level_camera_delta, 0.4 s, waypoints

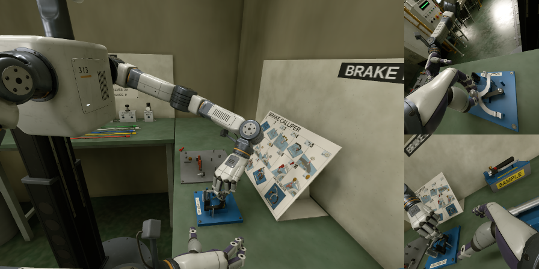R 41 390 308, 25 36 90, 96 0 -27, 96, tips 15 -12 123, 21 106 124, 4 106 125, -13 107 122, -28 104 102. L 81 406 488, 0 100 -1, 73 1 68, 13, tips 15 -33 124, 24 -60 125, 6 -60 125, -10 -43 56, -22 -42 51. Base. Camera 474, 1 37 93, 100 -2 0

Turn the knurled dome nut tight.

R500500501i500500500r500500500 L501499501501503499487t500491497i499506498m500505498r500500500l500500500 B500500500
